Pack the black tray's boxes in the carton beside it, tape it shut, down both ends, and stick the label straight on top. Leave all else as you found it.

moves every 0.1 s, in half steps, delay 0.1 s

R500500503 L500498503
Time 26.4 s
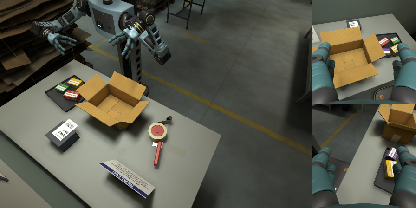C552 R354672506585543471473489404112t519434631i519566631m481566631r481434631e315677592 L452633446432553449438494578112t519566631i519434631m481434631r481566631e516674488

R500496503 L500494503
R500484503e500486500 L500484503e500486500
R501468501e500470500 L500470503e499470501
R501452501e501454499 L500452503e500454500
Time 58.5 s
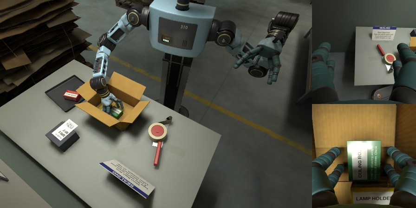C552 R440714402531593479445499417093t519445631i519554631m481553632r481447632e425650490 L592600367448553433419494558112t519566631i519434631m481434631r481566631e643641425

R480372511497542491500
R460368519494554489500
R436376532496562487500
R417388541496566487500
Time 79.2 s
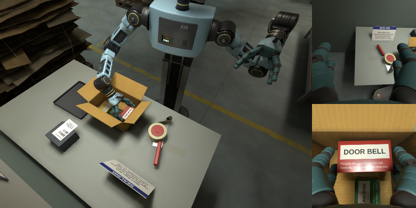C552 R459706393554577465447499415104t519440631i519560631m481561631r481440632e432658488 L592600367448553433419494558112t519566631i519434631m481434631r481566631e643640424

Rt500499500
hold
R500488503501500499500
R500470503503500497500i500501500
R499440504
R496410504
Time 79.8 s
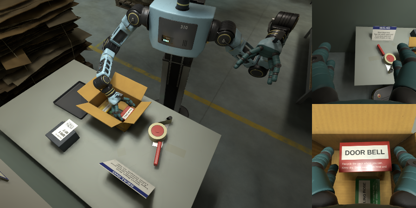C552 R459702393554577466447501415105t519439631i519560631m481561631r481440631e431657488 L592600367448553433419494558112t519566631i519434631m481434631r481566631e643640424

R496384504
R496368504
R497364503
R497364503
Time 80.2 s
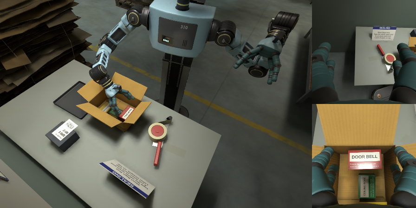C552 R458682394554577466446501416105t519439631i519561631m481561631r481440631e426652488 L592600367448553433419494558112t519566631i519434631m481434631r481566631e643641424

R497380503
R497402503
R497434503
hold
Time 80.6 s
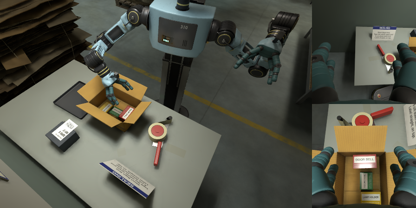C552 R458665394554577466447501415105t519439631i519561631m481561631r481440631e422648484 L592600367448553433419494558112t519566631i519434631m481434631r481566631e643641424

R500484503
hold
R500498503
hold
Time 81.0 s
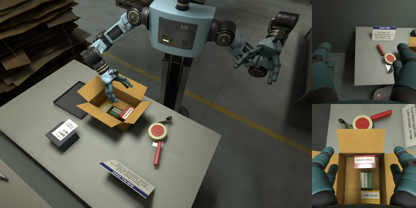C552 R457663394555577466447501415105t519439631i519561631m481561631r481440631e422647484 L592600367448553433419494558112t519566631i519434631m481434631r481566631e643641424

B500499500
B497492502
B493479505
B488465509
B485453511
